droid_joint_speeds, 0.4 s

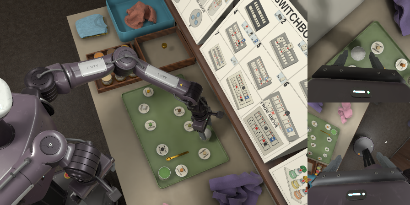R joints 170 23 -119 114 -68 68 -157, 334 -80 491, 0 0 -100, -48 -88 0, 110. L joints 82 37 -103 53 -50 5 92, 691 315 81, 36 -11 -93, -30 -96 0, 68. Torso joints 792. Base. Camera 503 -262 1327, -5 48 -87, 99 12 1

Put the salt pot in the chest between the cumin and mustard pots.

[0.00, 0.00, 0.00, 0.00, 0.00, 0.00, 0.00, 0.00, -0.16, -0.08, 0.00, -0.17, 0.14, 0.03, -0.06, 0.39, 0.000, 0.000, 0.000, 0.000]
